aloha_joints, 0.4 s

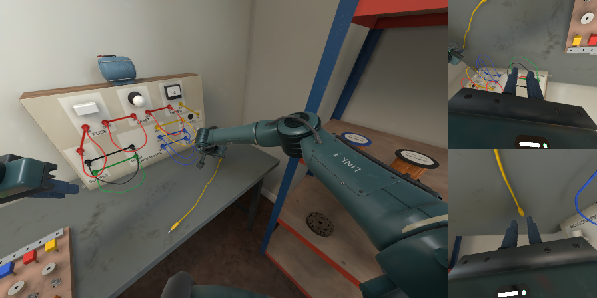R joints 92 9 -116 59 -114 66 -87, 673 -126 62, 52 -30 -80, 50 87 0, 20. L joints 127 79 -112 133 86 -71 58, 414 271 230, 50 -16 -85, 0 98 -18, 19. Torso joints 334. Base. Head -14 35. Camera 115 -21 499, 79 -20 -57, -24 -97 0
[2.217, 1.384, -1.951, 2.321, 1.494, -1.234, 1.019, 0.17, 1.606, 0.150, -2.029, 1.031, -1.986, 1.149, -1.522, 0.18, 0.334, 0.000, 0.000, 0.000, -0.244, 0.612]

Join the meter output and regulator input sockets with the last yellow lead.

[2.217, 1.384, -1.951, 2.321, 1.494, -1.233, 1.019, 0.17, 1.542, 0.129, -2.014, 0.855, -1.960, 1.043, -1.681, 0.18, 0.334, 0.000, 0.000, 0.000, -0.246, 0.611]
